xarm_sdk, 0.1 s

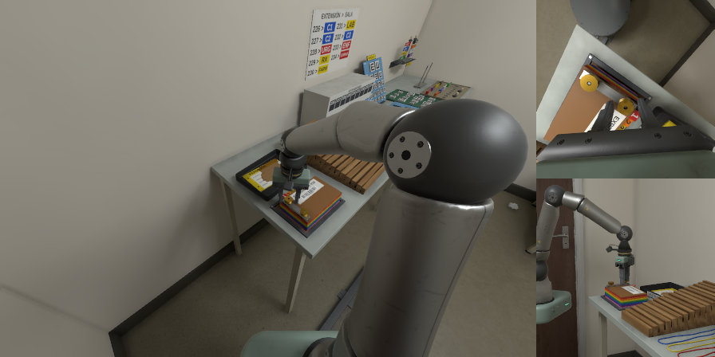R 478 79 79, 0 0 -100, 12 99 0, 42. Base. Head 0 42. Camera 16 150 588, 74 0 -67, 0 -100 0
arm.set_servo_cartesian([478.1, 79.0, 79.0, 180.0, 0.1, 173.3])
arm.set_gripper_position(326)
base.move(0.0, 0.0, 0.0)
head.move(-0.1, 41.9)

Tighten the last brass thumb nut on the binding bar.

arm.set_servo_cartesian([478.2, 78.9, 78.9, 180.0, 0.1, 173.8])
arm.set_gripper_position(16)
base.move(-0.1, 0.0, 0.0)
